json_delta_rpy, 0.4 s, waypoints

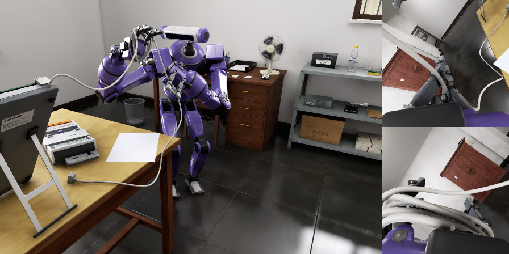R 718 -302 1240, 84 49 23, 35 -18 -92, 105. L 688 -223 1038, 95 -26 -19, -32 -63 -71, 0. Camera 1815 -473 1376, -88 26 -40, 28 96 1

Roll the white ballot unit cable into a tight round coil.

{"right": {"position": {"x": -14.8, "y": 45.6, "z": 33.2}, "rotation": {"roll": 6.0, "pitch": -5.1, "yaw": 13.7}, "grip": 0.85}, "left": {"position": {"x": 17.5, "y": -17.4, "z": -24.5}, "rotation": {"roll": 1.5, "pitch": 11.1, "yaw": -13.5}}}
